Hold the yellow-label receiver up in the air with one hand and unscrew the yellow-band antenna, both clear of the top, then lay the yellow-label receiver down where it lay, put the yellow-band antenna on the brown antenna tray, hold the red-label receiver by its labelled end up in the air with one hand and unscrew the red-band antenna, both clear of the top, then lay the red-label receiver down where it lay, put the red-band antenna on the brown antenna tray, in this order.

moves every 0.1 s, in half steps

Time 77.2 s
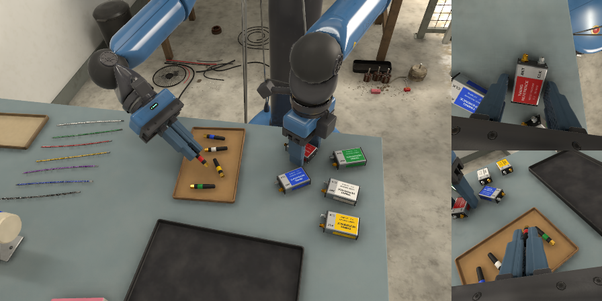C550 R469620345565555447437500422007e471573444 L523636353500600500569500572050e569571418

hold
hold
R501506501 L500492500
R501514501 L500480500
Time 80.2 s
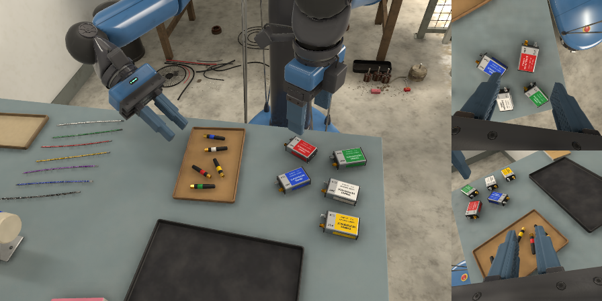C550 R463609351565555447437500423032e471573447 L523609353500600500569500572070e568570416

R500500500500500500538
hold
hold
hold
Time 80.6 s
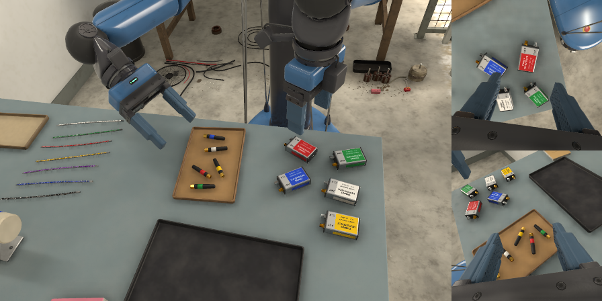C550 R463609351565555447437500423070e471573447 L523609353500600500569500572070e568570416

hold
hold
hold
hold
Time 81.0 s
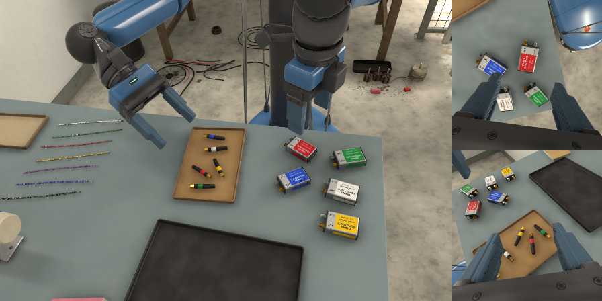C550 R463609351565555447437500423070e471573447 L523609353500600500569500572070e568570416

hold
hold
hold
hold
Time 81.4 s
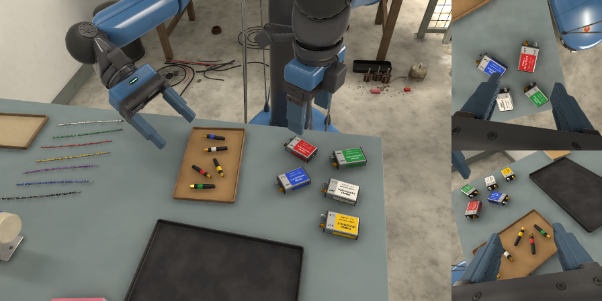C550 R463609351565555447437500423070e471573447 L523609353500600500569500572070e568570416

done
